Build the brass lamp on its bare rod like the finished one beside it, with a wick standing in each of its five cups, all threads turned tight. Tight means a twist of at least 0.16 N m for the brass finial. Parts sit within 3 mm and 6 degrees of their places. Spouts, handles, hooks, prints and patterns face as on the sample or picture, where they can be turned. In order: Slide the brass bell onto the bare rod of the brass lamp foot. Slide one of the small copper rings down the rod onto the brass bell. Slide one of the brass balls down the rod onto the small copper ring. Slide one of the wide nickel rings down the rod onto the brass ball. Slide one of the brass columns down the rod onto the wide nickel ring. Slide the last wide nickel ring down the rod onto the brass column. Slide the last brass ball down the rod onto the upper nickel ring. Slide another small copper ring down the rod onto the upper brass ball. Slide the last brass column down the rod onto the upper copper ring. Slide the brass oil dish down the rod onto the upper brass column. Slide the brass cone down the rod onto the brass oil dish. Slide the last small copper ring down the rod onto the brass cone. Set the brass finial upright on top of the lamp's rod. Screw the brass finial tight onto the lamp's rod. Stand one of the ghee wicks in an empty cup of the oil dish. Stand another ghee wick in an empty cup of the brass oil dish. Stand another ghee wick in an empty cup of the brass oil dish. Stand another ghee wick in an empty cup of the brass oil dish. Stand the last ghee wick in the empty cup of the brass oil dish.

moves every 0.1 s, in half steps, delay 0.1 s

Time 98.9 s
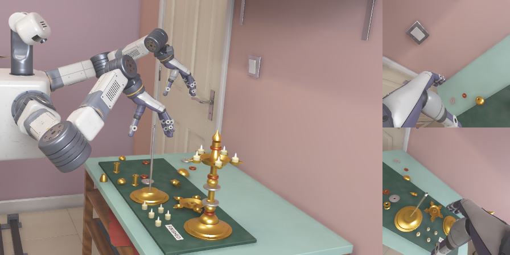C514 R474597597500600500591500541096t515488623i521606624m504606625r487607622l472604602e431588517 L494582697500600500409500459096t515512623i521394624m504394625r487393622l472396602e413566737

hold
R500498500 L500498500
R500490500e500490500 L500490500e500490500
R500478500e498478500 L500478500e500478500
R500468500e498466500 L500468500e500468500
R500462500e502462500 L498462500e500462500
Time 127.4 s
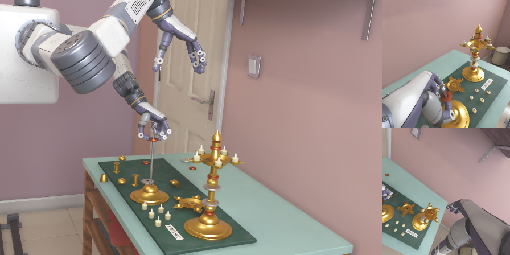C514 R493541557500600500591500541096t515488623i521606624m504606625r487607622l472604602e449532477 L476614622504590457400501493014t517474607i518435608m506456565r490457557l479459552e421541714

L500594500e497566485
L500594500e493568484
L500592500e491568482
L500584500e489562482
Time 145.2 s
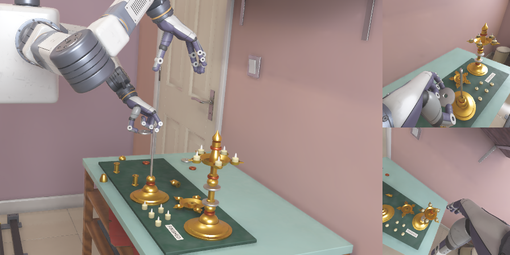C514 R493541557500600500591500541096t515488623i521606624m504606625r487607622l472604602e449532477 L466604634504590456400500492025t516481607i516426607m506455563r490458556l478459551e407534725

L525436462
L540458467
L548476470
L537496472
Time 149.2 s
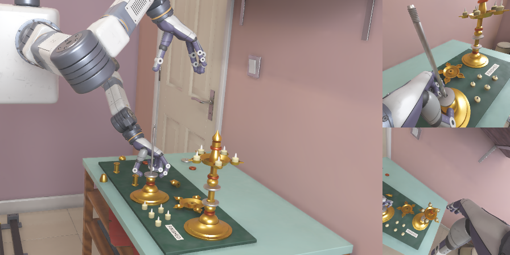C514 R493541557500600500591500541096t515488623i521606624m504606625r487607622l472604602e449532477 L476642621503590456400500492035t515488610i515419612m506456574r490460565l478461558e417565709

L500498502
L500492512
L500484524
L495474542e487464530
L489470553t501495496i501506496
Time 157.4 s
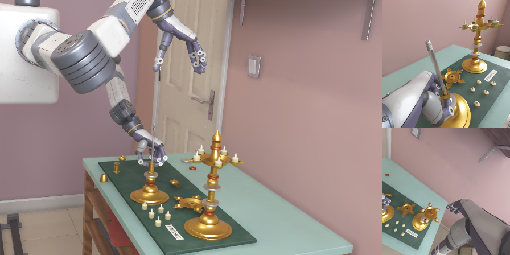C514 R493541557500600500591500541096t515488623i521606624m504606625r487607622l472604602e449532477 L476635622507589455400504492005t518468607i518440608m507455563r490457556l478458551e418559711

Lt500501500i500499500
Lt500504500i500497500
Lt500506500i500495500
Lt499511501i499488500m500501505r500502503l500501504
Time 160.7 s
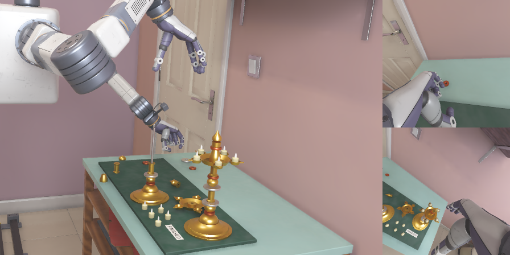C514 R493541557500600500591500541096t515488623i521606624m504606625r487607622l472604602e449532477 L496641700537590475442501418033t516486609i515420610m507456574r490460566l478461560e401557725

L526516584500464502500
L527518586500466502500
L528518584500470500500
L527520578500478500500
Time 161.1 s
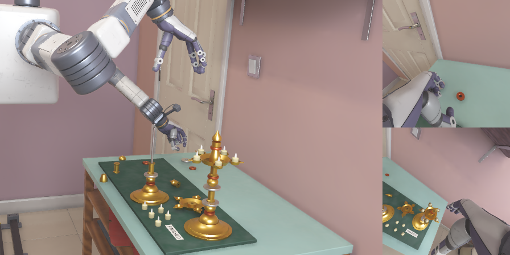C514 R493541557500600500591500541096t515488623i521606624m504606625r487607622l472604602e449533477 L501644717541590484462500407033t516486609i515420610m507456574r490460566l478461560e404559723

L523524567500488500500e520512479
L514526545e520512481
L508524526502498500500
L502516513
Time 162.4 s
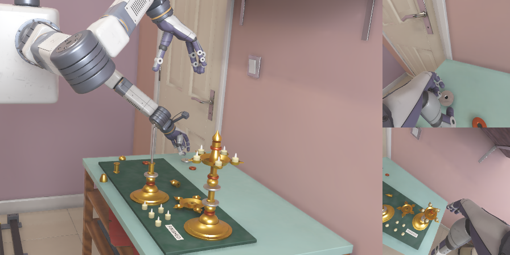C514 R493541557500600500591500541096t515488623i521606624m504606625r487607622l472604602e449532477 L506655735542590488473500404033t516486609i515420610m507456574r490460566l478461560e410567715

L502538513
L501530504
L500522500t501496497i501505498
L500514500
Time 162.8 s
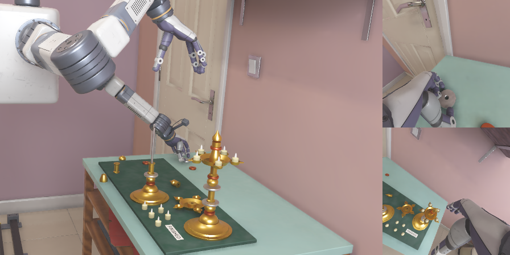C514 R493541557500600500591500541096t515488623i521606624m504606625r487607622l472604602e449532477 L507663738542590488473500404033t516486609i515420610m507456574r490460566l478461560e413573708

Lt500495498
L500504500t499501500i501505499
Lt500497499i501503499
Lt500493499i501507498m500500497r500500498l501499498
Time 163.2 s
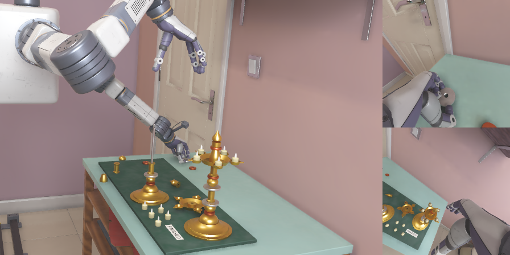C514 R493541557500600500591500541096t515488623i521606624m504606625r487607622l472604602e449532477 L507665738542590488473500404027t516483607i516425608m507456574r490460566l478461560e414574706

Lt500488497i501510496r500500497
Lt500488497m500500497l501499497
Lt501488497i502511496m500500497r500500497l501500497
Lm500500497r500500497
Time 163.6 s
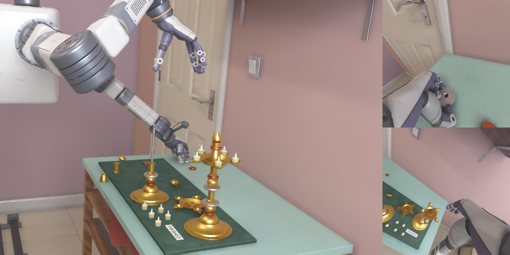C514 R493541557500600500591500541096t515488623i521606624m504606625r487607622l472604602e449532477 L507665738542590488473500404025t517481606i516426607m507456571r490460563l479460558e414574706

Lm500500497l500500498
L502500502m500500497r500500497l500500498
L502490500
L500476498t500489497m500500497r500499497l500499498
L498462487e487466536
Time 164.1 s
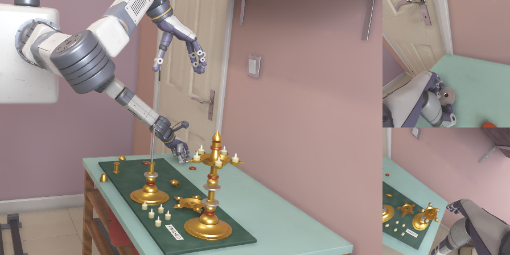C514 R493541557500600500591500541096t515488623i521606624m504606625r487607622l472604602e449532477 L507664738542590488473500404025t517481607i517425608m507456567r490460559l479460554e413574707

L492452474m500500497l500499498e482458544
L486448451500504500500m500499498r499499498e476460544
L482448432498510500500e470462543
L478448419498516500500e471464539
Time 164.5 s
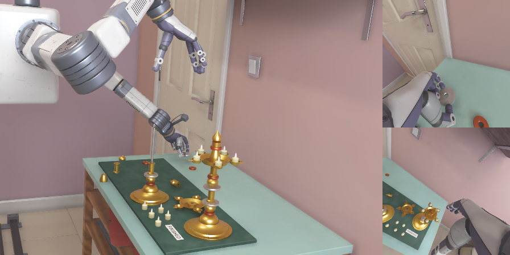C514 R493541557500600500591500541096t515488623i521606624m504606625r487607622l472604602e449532477 L505654730542590488471500404025t517481607i517425608m507456563r490459557l478459552e408564718

L476444417500520500500m500499499r500498499l500499499e474468534
L477444413500522500500e477466528
L477444413500524500500e482468523
L477444413498524500500e484470520
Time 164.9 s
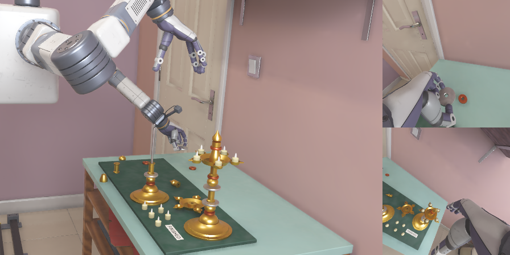C514 R493541557500600500591500541096t515488623i521606624m504606625r487607622l472604602e449533477 L500642712540590482458501409026t517481607i517425608m507455562r490457556l478458551e402557724

L477444415498524502500e489468516
L479444413500524502500e494472511
L479444415500524500500e499474508
L479444415500524500500e501472506
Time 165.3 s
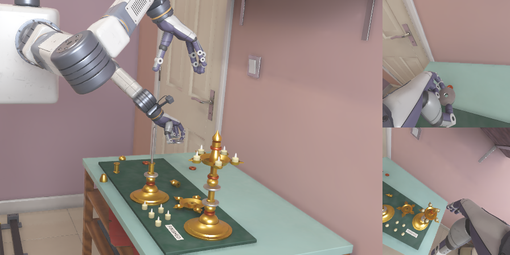C514 R493541557500600500591500541096t515488623i521606624m504606625r487607622l472604602e449532477 L495631696536590476444500417026t517481607i517425608m507455562r490457556l478458551e401552726

L477444415500524500500e506472503
L477444411498524500500
L477446411498524502500
L479444413500524500500
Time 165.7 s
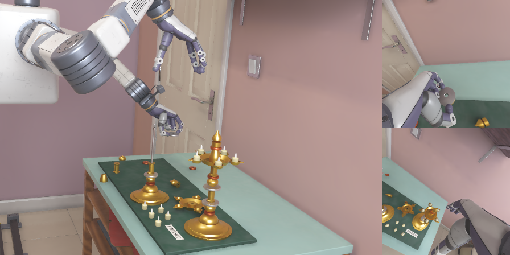C514 R493541557500600500591500541096t515488623i521606624m504606625r487607622l472604602e449533477 L490618674531590469429500429026t517481607i517425608m507455562r490457556l478458551e402546727

L479446413500522500500e524472490
L477448413500522500500e531470483
L477448411500524500500e531470483
L477450411500524502500
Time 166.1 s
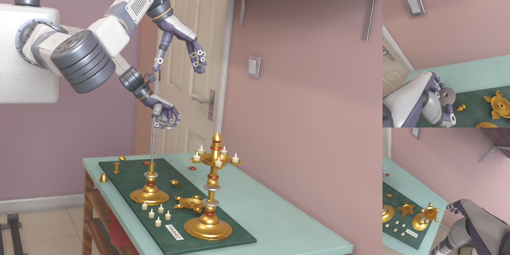C514 R493541557500600500591500541096t515488623i521606624m504606625r487607622l472604602e449532477 L486608658527590465420501440026t517481607i517425608m507455562r490457556l478458551e407542725

L478450409500522502500
L478450409498520500500
L477454413500516500500e545474465
L479466423500510500500e546478459
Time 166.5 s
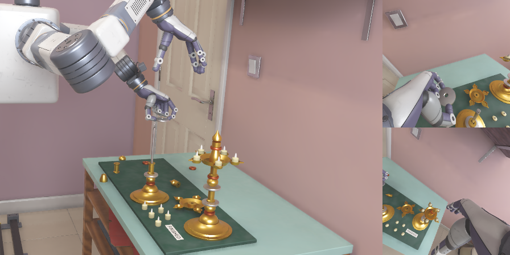C514 R493541557500600500591500541096t515488623i521606624m504606625r487607622l472604602e449532477 L481597638520590461411500454026t517481607i517425608m507455562r490457556l478458551e415537720

L483480436500506500500
L488496453
L493508470
L495510485
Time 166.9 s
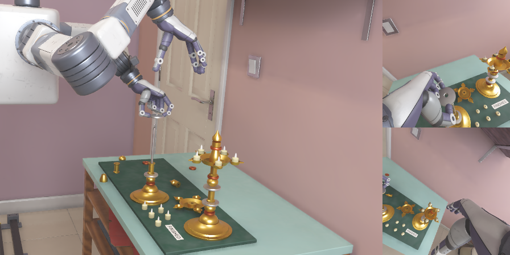C514 R493541557500600500591500541096t515488623i521606624m504606625r487607622l472604602e449533477 L477592624518590461409500459026t517481607i517425608m507455562r490457556l478458551e423535712

L497506495
hold
hold
hold
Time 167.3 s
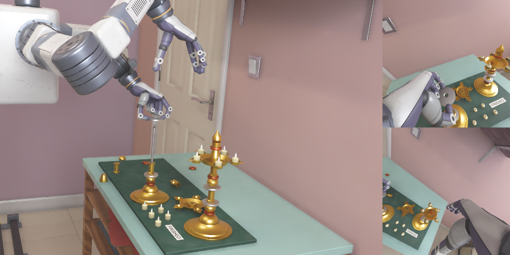C514 R493541557500600500591500541096t515488623i521606624m504606625r487607622l472604602e449533477 L476594622518590460409500459026t517481607i517425608m507455562r490457556l478458551e425536710

L500506500
L500512500
L500516500
L500518500
L500522500e500512498
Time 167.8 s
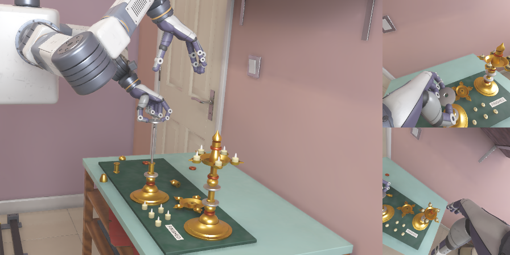C514 R493541557500600500591500541096t515488623i521606624m504606625r487607622l472604602e449533477 L476596622518590460409500459026t517481607i517425608m507455562r490457556l478458551e425538710

L500526500e500514498
L500544500e501524496
L500562500t502489497e499540494
L500580500e497552491
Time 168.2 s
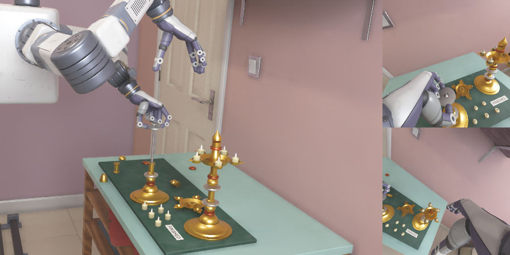C514 R493541557500600500591500541096t515488623i521606624m504606625r487607622l472604602e449532477 L476603622518590460409500459026t516481607i517425608m507455562r490457556l478458551e425542710

L502588500e496556489
L500588500e494556489
L500580500e494550489
L500562500e494540491
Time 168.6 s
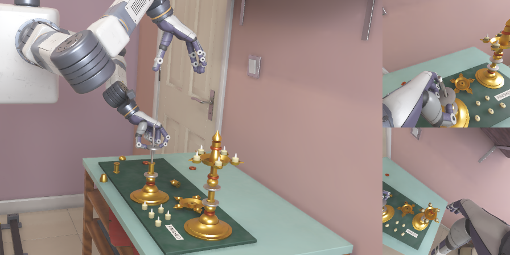C514 R493541557500600500591500541096t515488623i521606624m504606625r487607622l472604602e449532477 L476621622518590460409500459026t517481607i517425607m507455562r490457556l478458551e424553708

L500538500e495526493
L500520500e499512496
L500510500t501492498i501509498
Lt500497499i500503499
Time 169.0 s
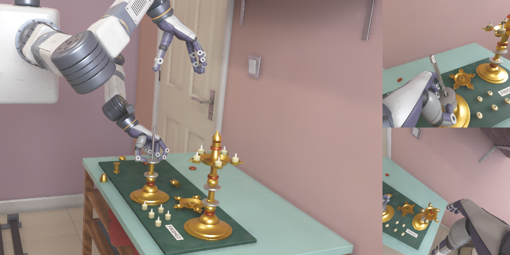C514 R493541557500600500591500541096t515488623i521606624m504606625r487607622l472604602e449533477 L476631622518590460409500459026t518481607i517425608m507455562r490457556l478458551e423560706

Lt500501500i500499500
Lt499503501i500497500
Lt499506504i499495503
Lt498506504i499494505m500501505r500502504l500502504
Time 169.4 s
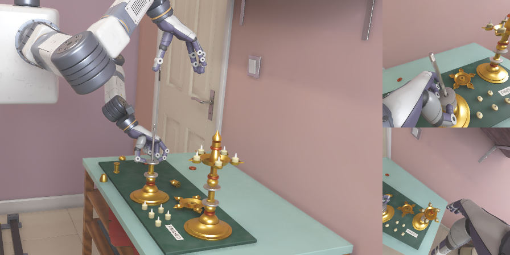C514 R493541557500600500591500541096t515488623i521606624m504606625r487607622l472604602e449533477 L476631622518590460409500459029t517483607i516423608m507455562r490457556l478458551e423560706

Li499496504m500501506l500501503
Li500499501m500500506r500502507l501502506
Lt499500500m500500506r500500504
Lm500501505r500500502l500500503
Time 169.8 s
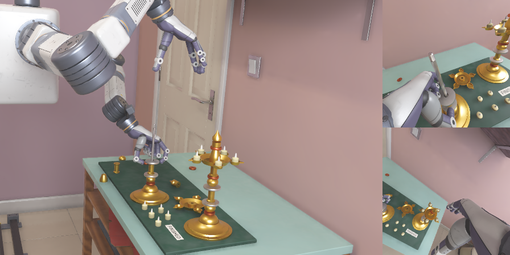C514 R493541557500600500591500541096t515488623i521606624m504606625r487607622l472604602e449533477 L476631622518590460409500459036t516488611i515418612m507455568r490459560l478460554e423560706

Lm500501504r500500502l500500502
Lm500501503r500500502
hold
Lr500500502l501500501
L496496511
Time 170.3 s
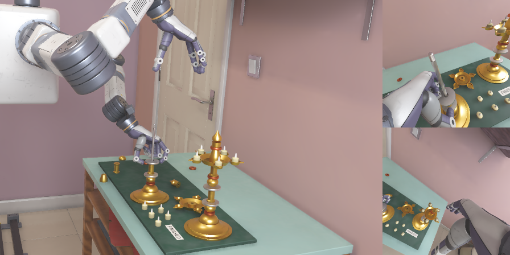C514 R493541557500600500591500541096t515488623i521606624m504606625r487607622l472604602e449533477 L476631622518590460409500459035t515487611i515419612m507457574r490459564l478461558e423560706

L490492525r500501501
L482490546r500501501l500500501
L473490560t501495496i501505496e459478550
L466498575500498500500e447476558
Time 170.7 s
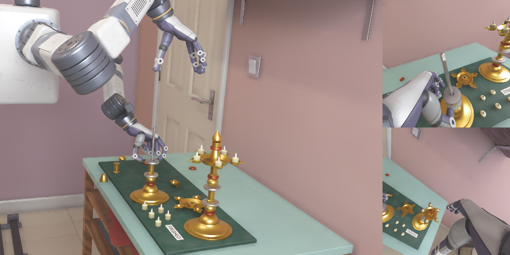C514 R493541557500600500591500541096t515488623i521606624m504606625r487607622l472604602e449533477 L474629627518590460409500459035t515487611i515419612m507457574r490460566l479461559e419558711

L463508585500494500500e435486559
L457516594500486500500t501496498i500503499e420498559
L456520598500482500500t500498499i500503499e415498554
L454522599500480500500t501493499i501507498m500500497r500500498l500500498e414496548
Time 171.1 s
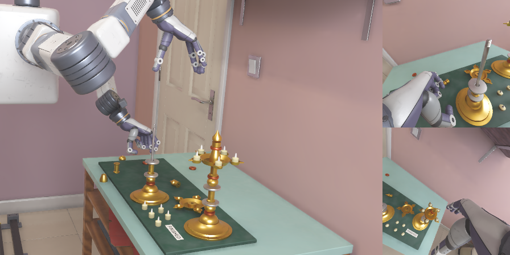C514 R493541557500600500591500541096t515488623i521606624m504606625r487607622l472604602e449532477 L465631648521590462412500453026t516481606i516425607m507457574r490460566l479461560e400555726

L454522599500478500500t500499500i500502500m499500500r500499500l501500500e413496541
L454524599500478502500t501495499i501505499m500500498r500500498l500500498e412492537
L458522598500478500500t500502500i500498501m500500502r500500501l500500501e415490530
L458522600500478500500e414488525
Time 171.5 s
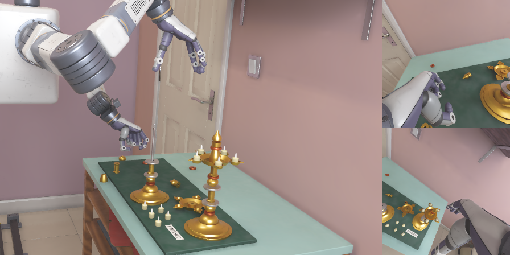C514 R493541557500600500591500541096t515488623i521606624m504606625r487607622l472604602e449532477 L456635666526590465419500441020t517478606i517429607m506457573r490460565l479461559e386554732

L454522601500478500500i499497501e415484521
L454522599500478500500t500501501e420484516
L456522598500478500500e419490510
L456522598500480500500e418494504
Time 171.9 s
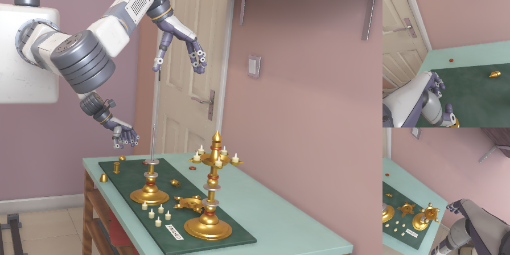C514 R493541557500600500591500541096t515488623i521606624m504606625r487607622l472604602e449532477 L447640688532590469430500428023t517480606i517427607m506457575r490460566l478461560e368551736

L456522600500480500500e431490500
L464522587500486500500
L473524572500492500500
L487526550
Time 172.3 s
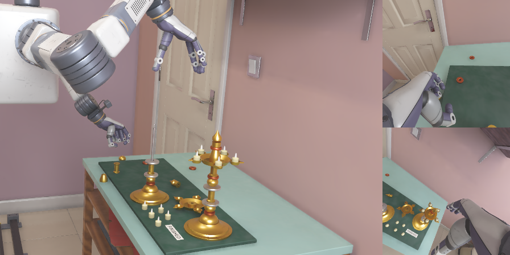C514 R493541557500600500591500541096t515488623i521606624m504606625r487607622l472604602e449532477 L438645709535590473440500420023t517480607i517427607m506457575r490460566l478461560e353549737

L497526528
L502520513
L501510504
hold
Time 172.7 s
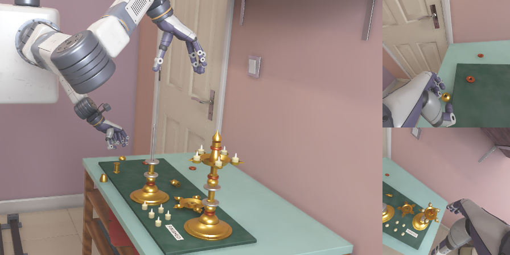C514 R493541557500600500591500541096t515488623i521606624m504606625r487607622l472604602e449532477 L436650716536590474441500419023t517480607i517427607m506457575r490460566l478461560e352550736

hold
L505508507
L510518514
L513530521
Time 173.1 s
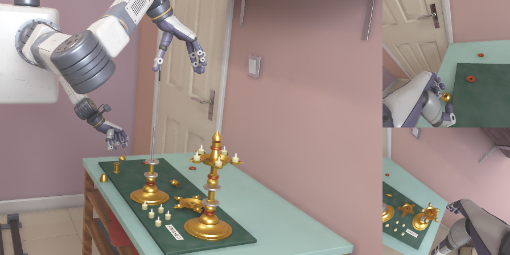C514 R493541557500600500591500541096t515488623i521606624m504606625r487607622l472604602e449532477 L436651717536590474441500419023t517480607i517427607m506457575r490460566l478461560e353551736

L514536523
L511538516
L505536509
L500532502
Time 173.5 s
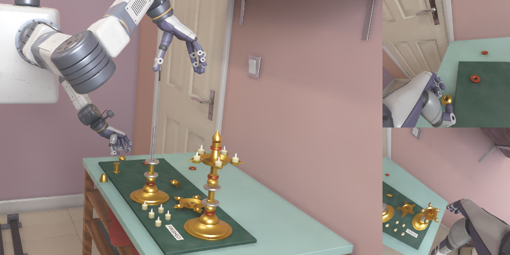C514 R493541557500600500591500541096t515488623i521606624m504606625r487607622l472604602e449532477 L439658721536590474441500419023t517480607i517427607m506457575r490460566l478461560e356554736

L500526500t501495500i501505501
L500516500
L500508500t500495500
Li501506500
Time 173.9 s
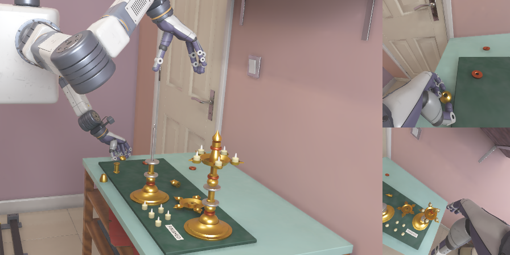C514 R493541557500600500591500541096t515488623i521606624m504606625r487607622l472604602e449532477 L439663721536590474441500419019t517477607i517431608m506457575r490460566l478461560e359558735

Li500506499
L500504502502498500500t500501499i500501499
L500502500t500498498i500503498m500500499r500500499l501500499
Lt500494498i501505497m500500497r500500497l501500497
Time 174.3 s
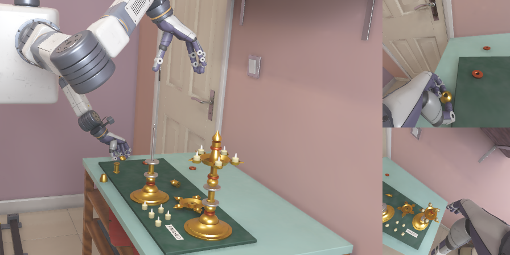C514 R493541557500600500591500541096t515488623i521606624m504606625r487607622l472604602e449532477 L439663722536590474442500419016t517477607i517434608m506457575r490460566l478461560e359558735

Lt500492498i501508497
Lm500500497r500500497
L502502500t501492498i502509497m500500497r500500497l500500498
L502500500m500500497l500500498
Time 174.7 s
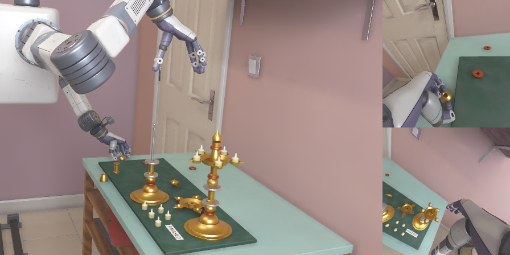C514 R493541557500600500591500541096t515488623i521606624m504606625r487607622l472604602e449532477 L439664721536590475442500419014t517475606i517435607m506457572r490460563l479461557e359558735

L500490500t501492497m500500497r500500497l501500498
L501478496i501510496m500500497r500500497l501499498
L504462489500500500500
L508454475500502500500m500500497r500499497l500500498
